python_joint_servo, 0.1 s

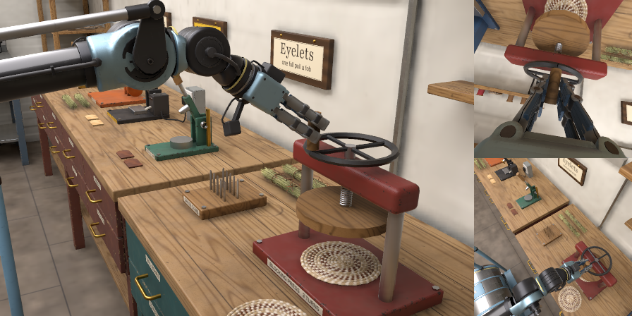R joints -87 4 82 -5 35 5, 312 776 1228, 8 82 -57, -100 10 0, 24. Camera 1022 255 1479, -83 44 -34, 46 89 0
arm.servo_j([-1.522, 0.066, 1.438, -0.087, 0.610, 0.089])
arm.gripper.move(0.024)

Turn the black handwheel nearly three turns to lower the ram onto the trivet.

arm.servo_j([-1.578, 0.089, 1.439, -0.150, 0.614, 0.170])
arm.gripper.move(0.000)
